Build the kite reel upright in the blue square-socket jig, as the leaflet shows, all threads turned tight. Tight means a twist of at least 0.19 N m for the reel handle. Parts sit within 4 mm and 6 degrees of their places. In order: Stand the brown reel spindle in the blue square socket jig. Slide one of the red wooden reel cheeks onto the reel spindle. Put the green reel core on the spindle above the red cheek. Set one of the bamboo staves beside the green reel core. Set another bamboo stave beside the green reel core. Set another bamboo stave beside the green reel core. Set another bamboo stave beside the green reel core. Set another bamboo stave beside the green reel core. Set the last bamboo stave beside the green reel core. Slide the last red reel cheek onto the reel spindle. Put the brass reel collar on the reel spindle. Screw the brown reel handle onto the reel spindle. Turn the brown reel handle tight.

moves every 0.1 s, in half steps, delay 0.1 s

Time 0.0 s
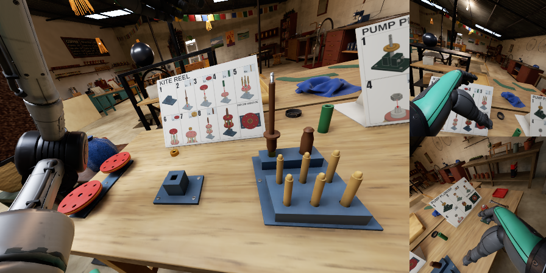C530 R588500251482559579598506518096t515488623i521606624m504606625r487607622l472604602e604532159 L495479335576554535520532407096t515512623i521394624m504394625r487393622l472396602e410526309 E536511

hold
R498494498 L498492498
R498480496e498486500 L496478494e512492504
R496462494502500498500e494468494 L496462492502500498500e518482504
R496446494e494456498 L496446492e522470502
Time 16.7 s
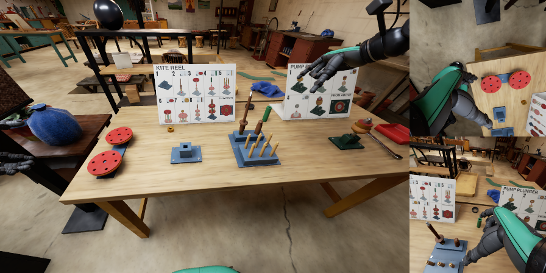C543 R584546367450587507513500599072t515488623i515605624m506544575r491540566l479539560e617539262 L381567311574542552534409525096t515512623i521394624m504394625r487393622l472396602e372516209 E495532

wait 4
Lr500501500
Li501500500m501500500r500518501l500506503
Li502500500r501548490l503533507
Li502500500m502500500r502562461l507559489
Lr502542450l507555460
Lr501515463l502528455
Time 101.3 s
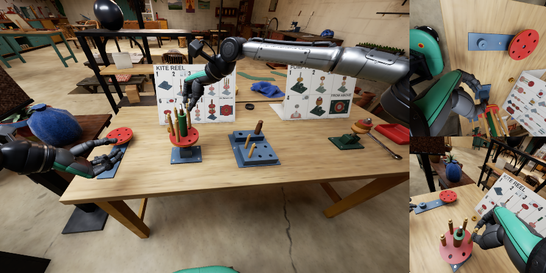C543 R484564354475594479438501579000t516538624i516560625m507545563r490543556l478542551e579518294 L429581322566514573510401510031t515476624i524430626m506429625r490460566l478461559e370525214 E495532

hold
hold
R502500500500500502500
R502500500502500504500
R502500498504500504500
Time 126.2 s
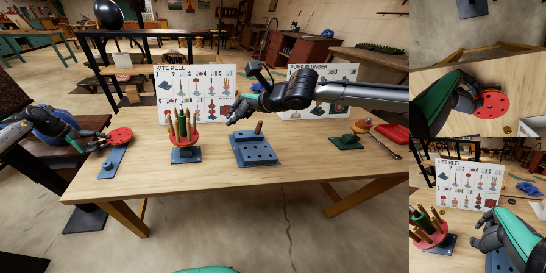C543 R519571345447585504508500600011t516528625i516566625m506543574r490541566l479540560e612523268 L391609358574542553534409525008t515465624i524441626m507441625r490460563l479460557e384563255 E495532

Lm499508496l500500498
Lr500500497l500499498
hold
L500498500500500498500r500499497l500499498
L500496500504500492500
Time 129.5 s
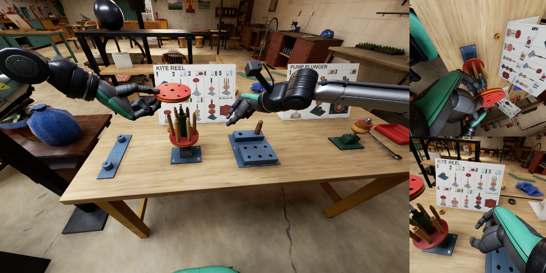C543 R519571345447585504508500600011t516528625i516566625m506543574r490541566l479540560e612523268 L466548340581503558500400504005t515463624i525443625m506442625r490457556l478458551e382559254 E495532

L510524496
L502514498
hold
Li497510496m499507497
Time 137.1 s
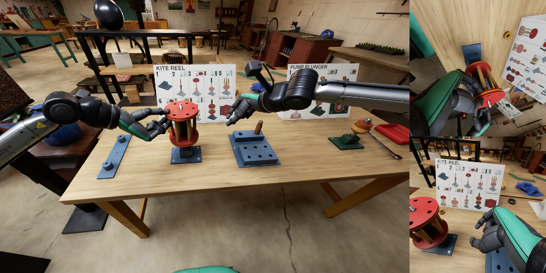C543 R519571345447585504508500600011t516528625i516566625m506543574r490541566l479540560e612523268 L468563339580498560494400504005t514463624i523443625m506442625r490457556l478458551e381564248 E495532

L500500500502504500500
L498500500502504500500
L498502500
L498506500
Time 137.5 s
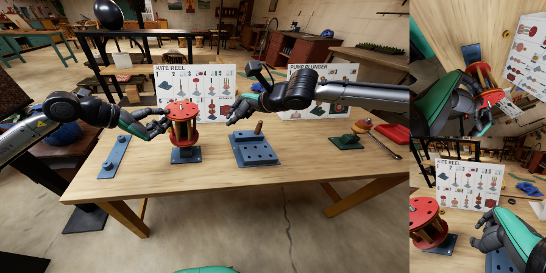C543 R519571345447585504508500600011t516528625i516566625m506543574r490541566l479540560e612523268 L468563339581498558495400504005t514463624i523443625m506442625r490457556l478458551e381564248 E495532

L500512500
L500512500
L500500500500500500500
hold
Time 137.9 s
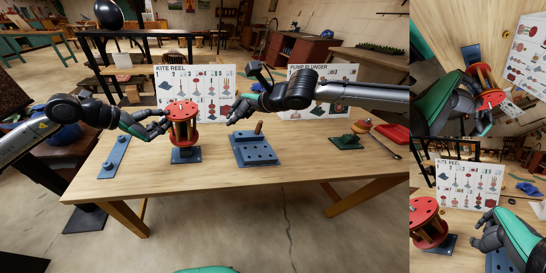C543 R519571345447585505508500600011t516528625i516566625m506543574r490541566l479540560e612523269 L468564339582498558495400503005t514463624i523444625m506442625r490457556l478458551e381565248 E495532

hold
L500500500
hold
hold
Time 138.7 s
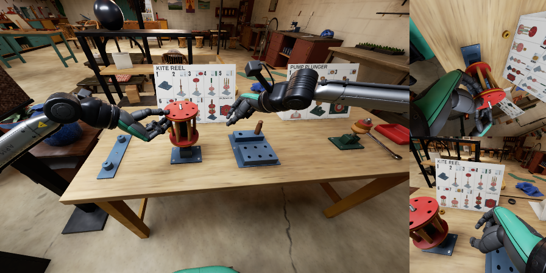C543 R519571345447585504508500600011t516528625i516566625m506543574r490541566l479540560e612523268 L468563339581498558495400503005t514463624i523444625m506442625r490457556l478458551e381564248 E495532

hold
hold
L500498498
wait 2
L502502498500498500500
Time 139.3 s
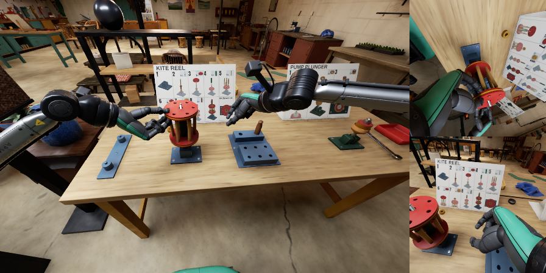C543 R519571345447585504508500600011t516528625i516566625m506543574r490541566l479540560e612523268 L468562339582498558495400503005t514463624i523444625m506442625r490457556l478458551e381564248 E495532

hold
L502504498502498500500
L500506498502498500500
L500510498
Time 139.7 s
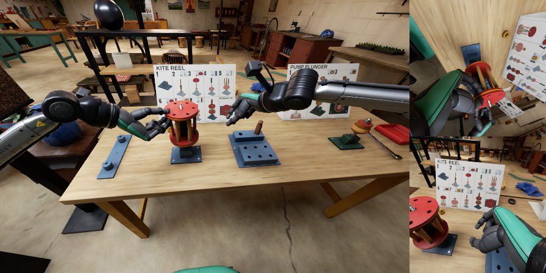C543 R519571345447585504508500600011t516528625i516566625m506543574r490541566l479540560e612523268 L468563339581498559495400502005t514463624i523444625m506442625r490457556l478458551e381564247 E495532

L500510498
L502510500
L500508500t501484494m500505498
L500504500
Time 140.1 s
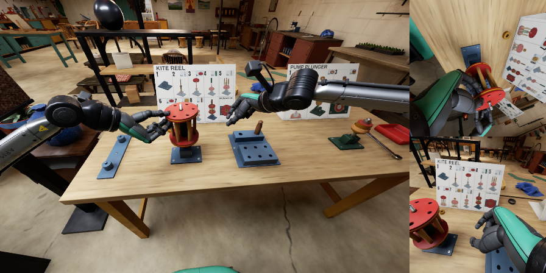C543 R519571345447585504508500600011t516528625i516566625m506543574r490541566l479540560e612523269 L468565339581498559495400502005t515463624i523443625m506443624r490457556l478458551e381565247 E495532

hold
hold
hold
hold
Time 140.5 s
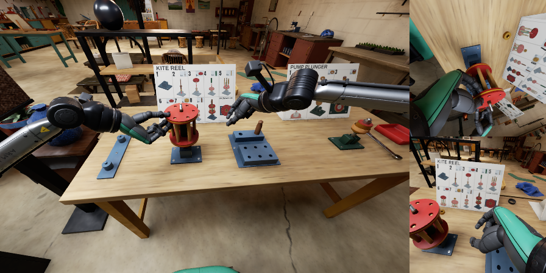C543 R519571345447585504508500600011t516528625i516566625m506543574r490541566l479540560e612523268 L468565339581498559496400502005t514463624i523443625m506442625r490457556l478458551e381565247 E495532

Lt501489496i499507497m500504498
Lt500496499i500503499m500502499
Lt500501500i500499500m500499500
Lt500501500i500498500
Lt500501500i500498500m500498500
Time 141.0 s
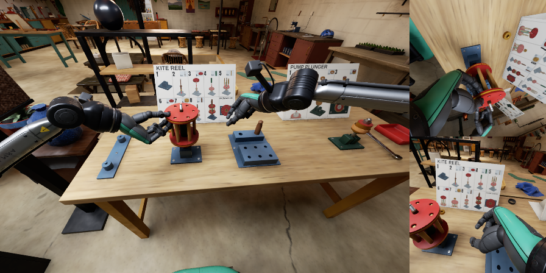C543 R519571345447585504508500600011t516528625i516566625m506543574r490541566l479540560e612523268 L468565339581498559495400502008t514465624i524442625m506441625r490457556l478458551e381565247 E495532

Lt500502500i500498500m500497500
Lt500506500i500494500m500494500r500501501l500501501
Lt501511500i500489500m500490500r501503503
Lr500502506l501502505
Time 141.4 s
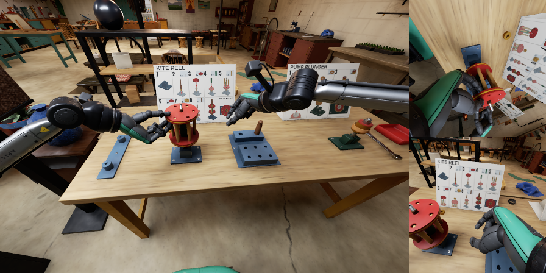C543 R519571345447585504508500600011t516528625i516566625m506543574r490541566l479540560e612523268 L468565339581498559495400502014t514467624i524439625m506437625r490458556l478459551e381565247 E495532

Lm500496500l501501504
Lr500500503
Lr500500502l501501504
Lr500500502l501501504
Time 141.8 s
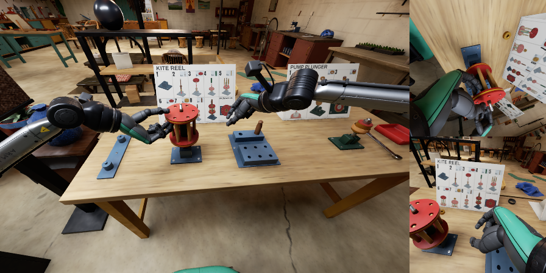C543 R519571345447585504508500600011t516528625i516566625m506543574r490541566l479540560e612523268 L468565339581498559495400502031t515476624i524430625m506430625r490460562l478460556e381565247 E495532

Lr500500502l501501502
Lr500500502l500500501
L500500498r500500502
L498500496
L490500492
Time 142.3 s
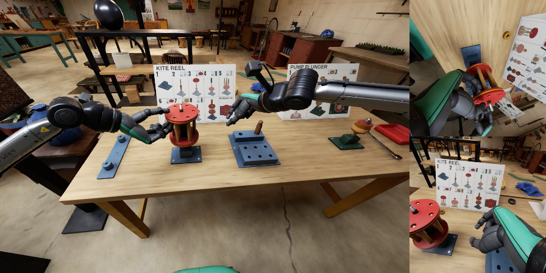C543 R519571345447585504508500600011t516528625i516566625m506543574r490541566l479540560e612523268 L468565338581498559495400502032t515477624i524430625m506430625r490460566l479461559e380565246 E495532

L479498487
L471500483498500502500
L465502485498500504500
L458508492494502510500
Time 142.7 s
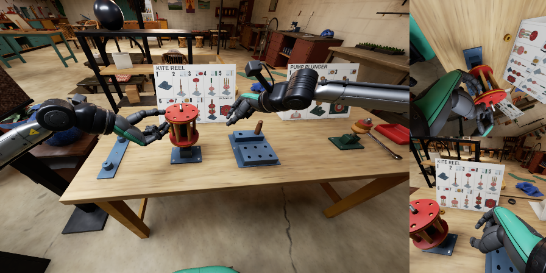C543 R519571345447585504508500600011t516528625i516566625m506543574r490541566l479540560e612523268 L464565336580499559496400503032t515477624i524430625m506430625r490460566l479461559e377562241 E495532

L448510500491502516500
L434516505487504523500
L422520507487504529500
L416524508485504531500
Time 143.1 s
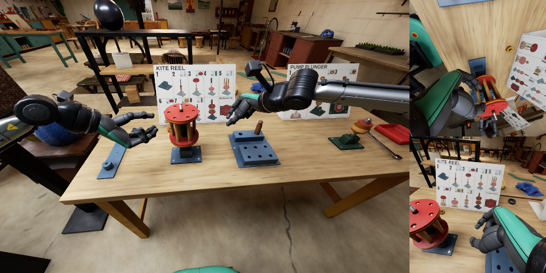C543 R519571345447585504508500600011t516528625i516566625m506543574r490541566l479540560e612523268 L453569335581513557508401510032t515477624i524430625m506430625r490460566l479461559e375557239 E495532

L418522508483504531500
L428520507485504529500
L440518507489502525500
L456514504491502518500
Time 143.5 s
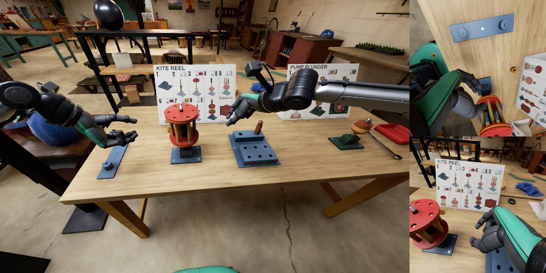C543 R519571345447585504508500600011t516528625i516566625m506543574r490541566l479540560e612523268 L437574336578534552528406520032t515477624i524430625m506430625r490460566l479461559e375555241 E495532

L470510503493500512500
L484504503
hold
hold
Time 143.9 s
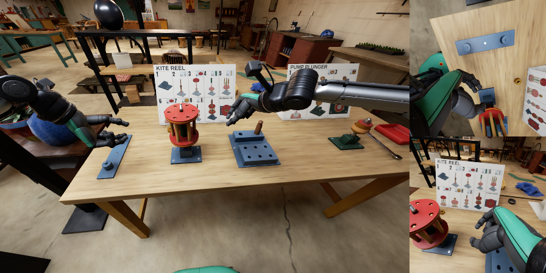C543 R519571345447585504508500600011t516528625i516566625m506543574r490541566l479540560e612523268 L431576336575542550534409524032t515477624i524430625m506430625r490460566l479461559e375554241 E495532

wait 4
L502498500
hold
hold
L500500500
hold
Lt500501501i500498501
Lt500508502i499490502m499508496
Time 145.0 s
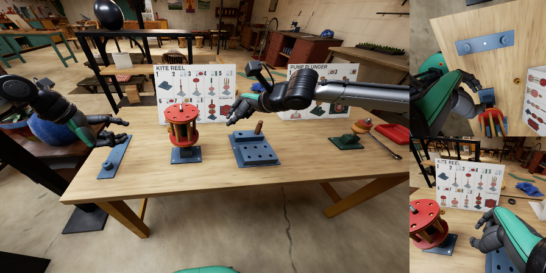C543 R519571345447585504508500600011t516528625i516566625m506543574r490541566l479540560e612523268 L431576336575542551535409524032t515477624i524430625m506430625r490460566l479461559e375554242 E495532

Lt500521502i496477502m499519479
Lt500529499i495472499m500525461
Lt500526497i494477496m501516460
Li495488496m501504477
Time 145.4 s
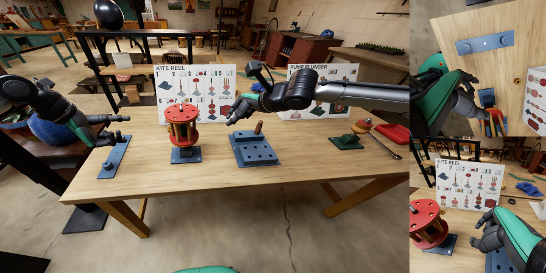C543 R519571345447585504508500600011t516528625i516566625m506543574r490541566l479540560e612523268 L431576336575542551534409524063t515506625i518399626m506456586r490460566l479461559e375554242 E495532

Lm501502491
Lm500500495
hold
hold
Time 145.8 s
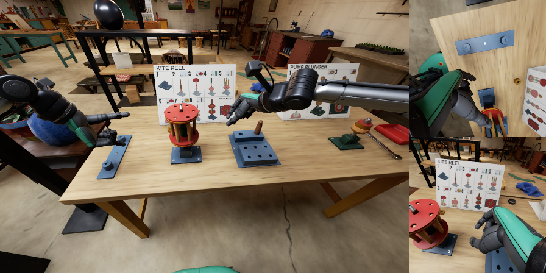C543 R519571345447585504508500600011t516528625i516566625m506543574r490541566l479540560e612523268 L431576336575542551534409524071t515512623i515394624m506457576r490460566l479461559e375554242 E495532

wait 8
L502502506502504506500t501493501i500509502
L505504514506510510500t501487501i500514502
L509508522511516514500t500485501i500516501
L511514528513518517500t500487500i500512500
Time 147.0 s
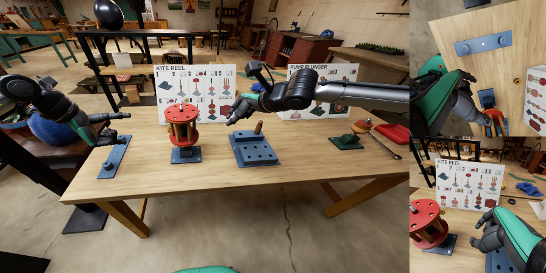C543 R519571345447585504508500600011t516528625i516566625m506543574r490541566l479540560e612523269 L432577338576544548539410520056t515502624i515406626m506456575r490460566l479461559e376555245 E495532

L514516535515520521500t500491500i500506500
L516516539517524523500t500493500i500506500m500500499r500500499
L518516541519526525500t500498500i500502500m500501500r500499500
L518518539519526527500t500497500i500502500
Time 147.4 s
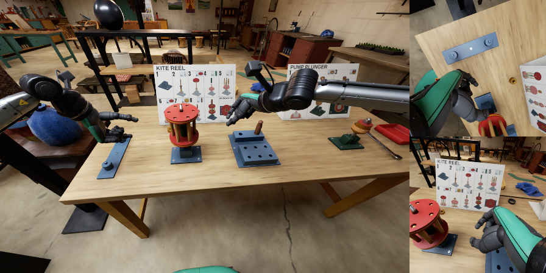C543 R519571345447585504508500600011t516528625i516566625m506543574r490541566l479540560e612523269 L434580344576550542553415506040t515491624i515415625m506456574r490460566l479461559e379557250 E495532

L518516539519526527500t500490500i500509500m500500498r500500499l500499499
L516516539519524525500t500499500i500501500m500499500r500501500l500500501
L518516541519524525500t500493499i500508499m500500499r500500499l501500500
L518518539519524525500t500503500i500497500m500500501r500500501l501500501
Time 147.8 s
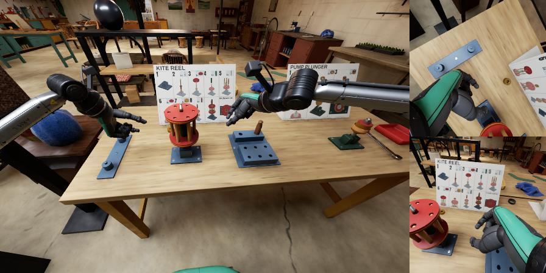C543 R519571345447585504508500600011t516528625i516566625m506543574r490541566l479540560e612523268 L437584353572560534568429483032t515485624i515421625m506456574r490460565l478461559e385559258 E495532

L518518539519526525500
L518518539519526525500
L518518539519526525500
L518516539519524525500
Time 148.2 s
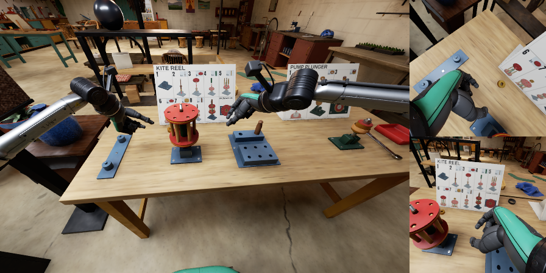C543 R519571345447585504508500600011t516528625i516566625m506543574r490541566l479540560e612523268 L440588360567568529574443464034t515487624i515419626m506456574r490460566l479461560e388559262 E495532

L518518539521524525500
L518516539521526525500
L520518537519526525500
L518518539519524525500
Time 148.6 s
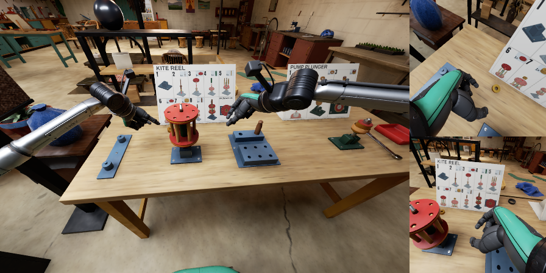C543 R519571345447585504508500600011t516528625i516566625m506543574r490541566l479540560e612523268 L443592369558577527574465442035t515487624i515419626m506456574r490460566l479461560e393560268 E495532

L518518539519524525500
L518518537519526525500
L520522537519526525500
L522528537517524523500
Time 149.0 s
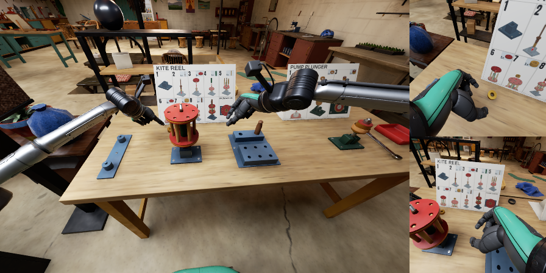C543 R519571345447585504508500600011t516528625i516566625m506543574r490541566l479540560e612523268 L446596377548584526566486426035t515487624i515419626m506456574r490460566l479461560e398561272 E495532

L525540533515516517500
L525552529511510512500
L523552521
L517540513
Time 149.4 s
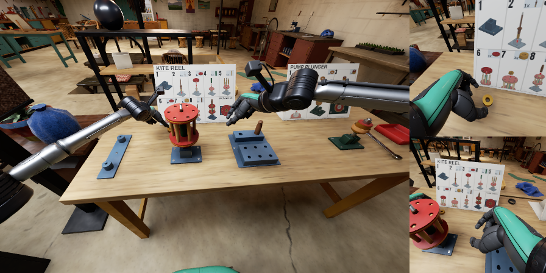C543 R519571345447585504508500600011t516528625i516566625m506543574r490541566l479540560e612523268 L450605384540587528558500418035t515487624i515419626m506456574r490460566l479461560e404563275 E495532

L510520504
hold
hold
L498500500500500500500
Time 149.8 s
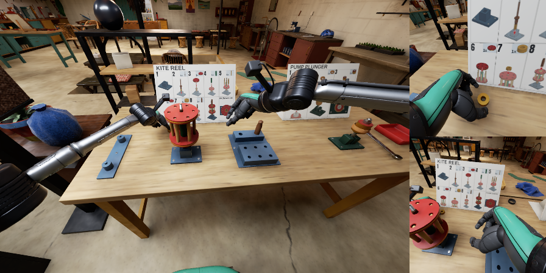C543 R519571345447585504508500600011t516528625i516566625m506543574r490541566l479540560e612523268 L452609385540587529558500419035t515487624i515419626m506456574r490460566l479461560e406564276 E495532

hold
hold
L504512504
L508528506
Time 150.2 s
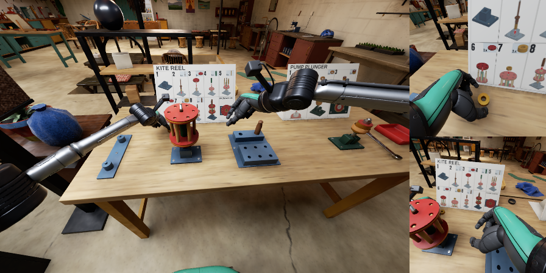C543 R519571345447585504508500600011t516528625i516566625m506543574r490541566l479540560e612523268 L452609385540587529558500419035t515487624i515419626m506456574r490460566l479461560e406564276 E495532

L510536506
L506532506
L504520504
hold
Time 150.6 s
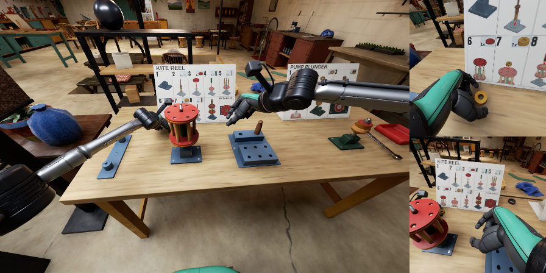C543 R519571345447585504508500600011t516528625i516566625m506543574r490541566l479540560e612523268 L453616387541587528558500418035t515487624i515419626m506456574r490460566l479461560e409567277 E495532

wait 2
Li499500500
hold
Lt500494500i500505500
L500500500500500498500t500488500i500511500
Lt500488500i500512500
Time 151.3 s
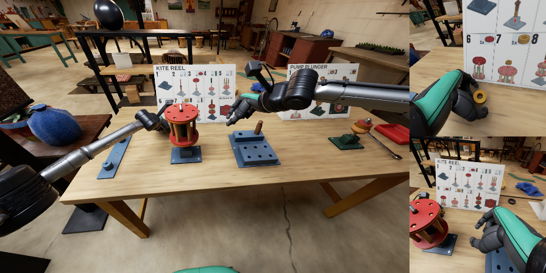C543 R519571345447585504508500600011t516528625i516566625m506543574r490541566l479540560e612523269 L453616387540587529558500419031t516485624i515421626m506456574r490460566l479461560e409567277 E495532

Lt500489500i500513500
Lt500499499i500504499
Lt500493498i501510497m500500498r500500498l500500498
Lt501487497i502515496m500500497r500500497
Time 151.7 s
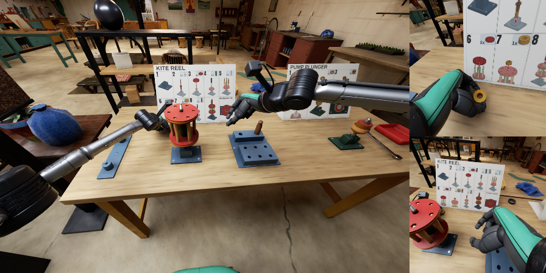C543 R519571345447585504508500600011t516528625i516566625m506543574r490541566l479540560e612523269 L453616387541587529558499419017t515476624i515431625m506456574r490460566l479461560e409567277 E495532

Lt501489498i501510498m500500497r500500497l501500497
Lt500494499i500504499m500500497r500500497
Lm500500497r500500497l501500497
Lm500500497r500500497
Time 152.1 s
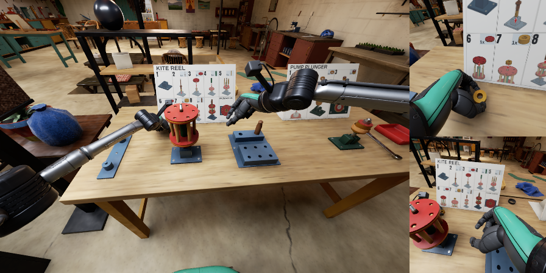C543 R519571345447585504508500600011t516528625i516566625m506543574r490541566l479540560e612523269 L454616387541587528558499418016t515475624i515432625m506456570r490460562l479461556e409567277 E495532

Lm500500497r500500497l500500498
hold
L500498500m500500497r500499498l500499498
L500484500
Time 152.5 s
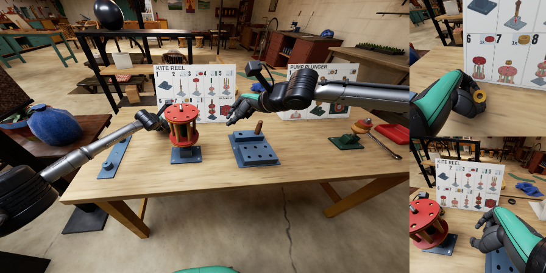C543 R519571345447585504508500600011t516528625i516566625m506543574r490541566l479540560e612523269 L454616387541587528558499418016t515475624i515432625m506456566r490460559l479460553e409567277 E495532

L500468500
L500448500t501494499i501506499m500499499r499499499l500499499
L502438496
L504420492500502500500
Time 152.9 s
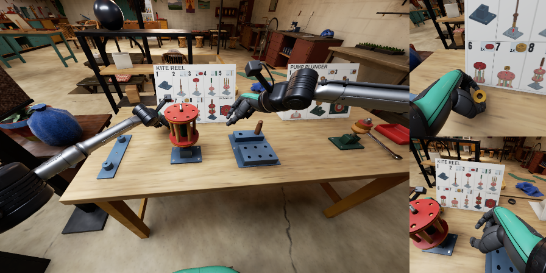C543 R519571345447585504508500600011t516528625i516566625m506543574r490541566l479540560e612523268 L453609387541586529558499419016t515475624i515431625m506455564r490459558l479459552e408565277 E495532

L509408484500506500500t501493499i501507499r500499500
L515398473500508500500t501491498i501509498r500499499
L520396465500510500500t501490498i501511498m500500499
L520396461500510500500t501488497i501512497r500499499l500499499
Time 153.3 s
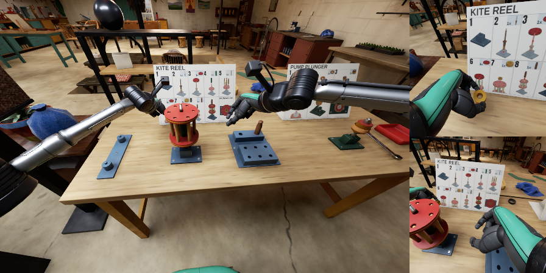C543 R519571345447585504508500600011t516528625i516566625m506543574r490541566l479540560e612523268 L456591383542586528555500417016t515474624i515432625m506455564r490458557l479459552e404559277 E495532

L520394461500512500500t502487497i502513497
L522396459500512500500t501485496i502515496r500499499
L524398457498512500500
L528402451498514502500t501484496i502516496
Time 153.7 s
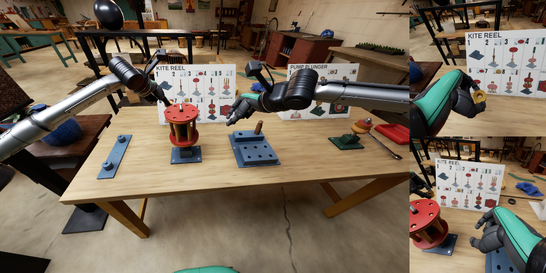C543 R519571345447585504508500600011t516528625i516566625m506543574r490541566l479540560e612523268 L461567374544586524548500412015t515474624i515432625m506455563r490457556l478458551e399550276 E495532

L532406445500518500500t502485496
L535414436500520500500
L537422430500518500500
L543442422498516500500
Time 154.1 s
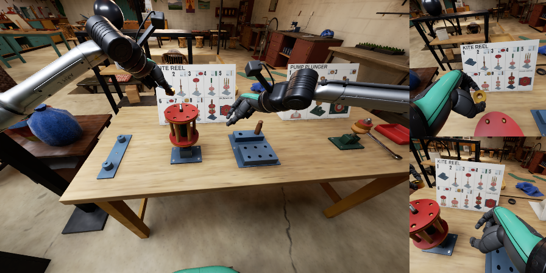C543 R519571345447585504508500600011t516528625i516566625m506543574r490541566l479540560e612523268 L468552364546586519538500408015t515474624i515432625m506455563r490457556l478458551e398545276 E495532

L545464420498512500500e500496500
L539492430e498506498
L532512447
L519528467
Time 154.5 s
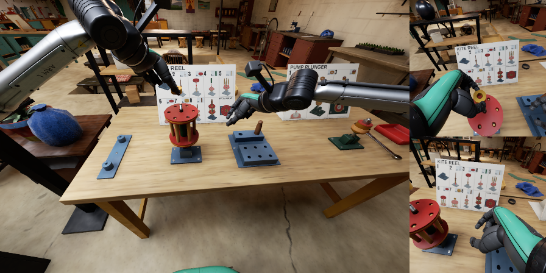C543 R519571345447585504508500600011t516528625i516566625m506543574r490541566l479540560e612523269 L477547348547587516533500405015t515474624i515432625m506455563r490457556l478458551e397543276 E495532

L509528484
L502520496t501487497i502513497
Lt501492498i502509498
Lt501494499i501507499
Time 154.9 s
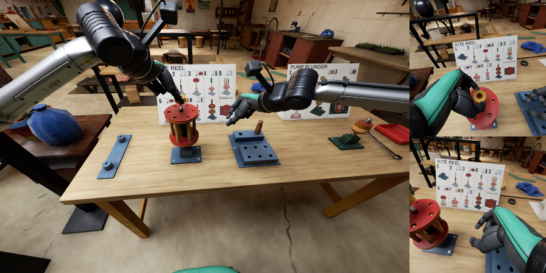C543 R519571345447585504508500600011t516528625i516566625m506543574r490541566l479540560e612523268 L478551346547587516532500405015t515474624i515432626m506455563r490457556l478458551e396545275 E495532

Lm500500501r500500501l500501501
hold
L500502498
L500510498500502498500
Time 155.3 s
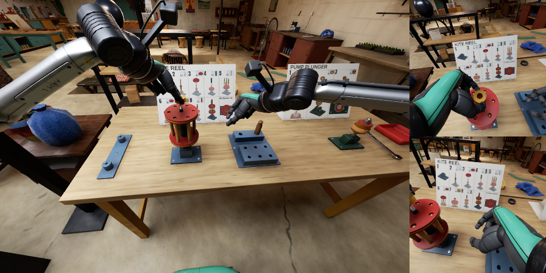C543 R519571345447585504508500600011t516528625i516566625m506543574r490541566l479540560e612523268 L478551346547587516532500405016t515475624i515432626m506455564r490457557l478459552e396545275 E495532

L500516498
L500518500
L500518500
L500518500
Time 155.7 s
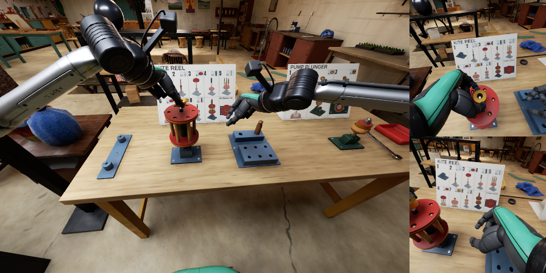C543 R519571345447585504508500600011t516528625i516566625m506543574r490541566l479540560e612523268 L478554346548586515532499405016t515475624i515432626m506455564r490457557l478459552e396547274 E495532

L500518498
L500518498
L500516500
L500514500
